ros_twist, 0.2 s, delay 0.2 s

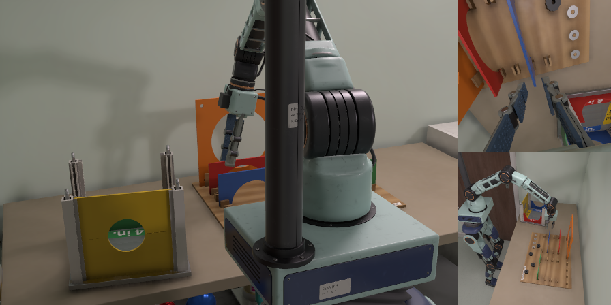R 638 -34 152, 0 22 -98, -100 2 1, 30. Base. Camera -786 460 696, 89 -31 -33, -34 -94 -2

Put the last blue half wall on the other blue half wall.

twist: {linear: {x: 0.007, y: -0.009, z: -0.083}, angular: {x: 0.01, y: -0.04, z: -0.05}}
gripper: {position: 0.030}
cmd_vel: {linear: {x: 0.000, y: 0.000}, angular: {z: 0.00}}
